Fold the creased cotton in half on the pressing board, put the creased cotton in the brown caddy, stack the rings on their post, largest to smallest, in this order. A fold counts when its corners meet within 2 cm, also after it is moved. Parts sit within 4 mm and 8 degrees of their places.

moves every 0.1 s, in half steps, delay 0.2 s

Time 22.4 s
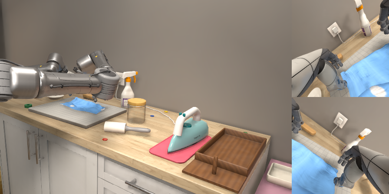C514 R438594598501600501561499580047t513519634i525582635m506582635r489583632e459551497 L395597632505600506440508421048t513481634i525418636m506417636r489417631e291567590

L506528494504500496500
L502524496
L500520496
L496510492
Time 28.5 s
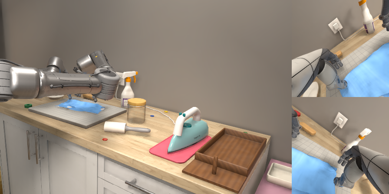C514 R438594598501600501561499580047t513519634i525582635m506582635r489583632e459551497 L394602630504600506447508416048t513481635i525418636m506417636r489417631e292571589

L500514492
L498506488
L494500482
L492498478
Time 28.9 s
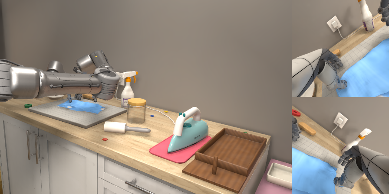C514 R438594598501600501561499580047t513519634i525582635m506582635r489583632e459551497 L394606630505600507447509416047t513481635i525418636m506417636r489417631e292574588

L492498476t500501500
L494498476t500502499
L494498478
L494498478
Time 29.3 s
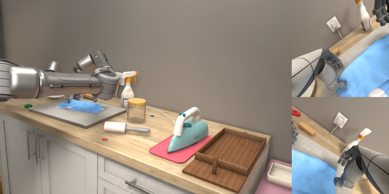C514 R438594598501600501561499580047t513519634i525582635m506582635r489583632e459551497 L393606625505600507447509416046t514480634i525418636m506417636r489417631e289575588

L494498484
L496498488
Lt500500501
hold
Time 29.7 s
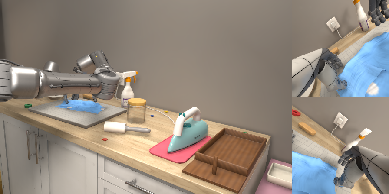C514 R438594598501600501561499580047t513519634i525582635m506582635r489583632e459551497 L391606622505600507447509416047t513481634i525418636m506417636r489417631e288576587

hold
hold
L498498496
L494498496
L490500496
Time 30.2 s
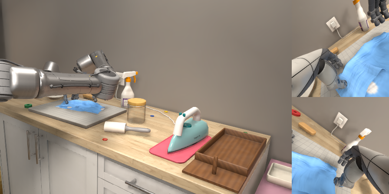C514 R438594598501600501561499580047t513519634i525582635m506582635r489583632e459551497 L391606622505600507447508416047t513480634i525418636m506417636r489417631e288576587

L486498496
L488494496t500502500
L492488498
L498478498e504484506
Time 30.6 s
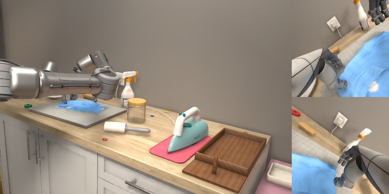C514 R438594598501600501561499580047t513519634i525582635m506582635r489583632e459551497 L389606622505600507447509415046t514480634i525418636m506417636r489417631e286576587

L500468496500498502500
L502462496496496504500t500499500
L506460496494494504500
L506468496494494504500
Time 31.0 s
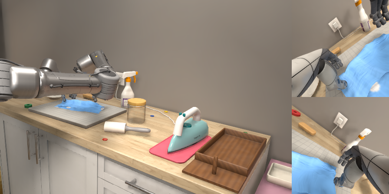C514 R438594598501600501561499579047t513519634i525582635m506582635r489583632e459551497 L388601622504600507448508415048t513482634i525418636m506417636r489417631e286573588

L504476498496494502500
L502486498498496502500
hold
hold
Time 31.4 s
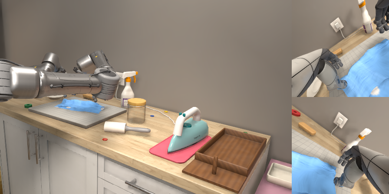C514 R438594598501600501561499580047t513519634i525582635m506582635r489583632e459551497 L389596621502600503452503413047t513481634i525418636m506417636r489417631e289570590

hold
R500502500502492500500 L496504502500494500500
R500506506502484500500 L492508506500486500500
R500512510500476500500 L490514512500476500500
R498516514500468500500 L486520516500468500500
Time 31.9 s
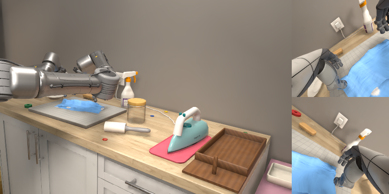C514 R438594598501600502559498581047t513519634i525582635m506582635r489583632e459551497 L389596622501600503453503412047t513481634i525418636m506417636r489417631e290569590

R498518516502464500500 L486524516500472500500
R498518516502466500500 L490526510500480500500
R498520512502472500500 L496526504
R498522506502478500500 L498526498502496500500
